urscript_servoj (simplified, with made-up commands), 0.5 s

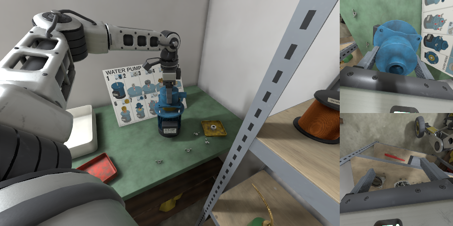R joints 46 135 -120 133 67 -25 2, 13 -457 46, 0 0 -100, 0 100 0, 110. L joints 116 55 -123 81 -73 81 151, 496 374 214, 0 0 -100, 76 65 0, 80. Torso joints 435. Base. Head 39 39. Camera 107 54 519, 60 49 -63, 63 -78 0
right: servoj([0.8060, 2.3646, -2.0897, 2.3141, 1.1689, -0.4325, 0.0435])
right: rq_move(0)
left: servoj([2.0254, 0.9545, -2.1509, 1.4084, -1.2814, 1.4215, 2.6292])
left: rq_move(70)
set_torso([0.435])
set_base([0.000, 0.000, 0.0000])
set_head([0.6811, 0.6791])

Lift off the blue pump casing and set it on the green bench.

right: servoj([0.8066, 2.3649, -2.0907, 2.3140, 1.1682, -0.4320, 0.0435])
left: servoj([2.2282, 1.1737, -2.1266, 1.5500, -1.3323, 1.6364, 2.5879])
left: rq_move(93)
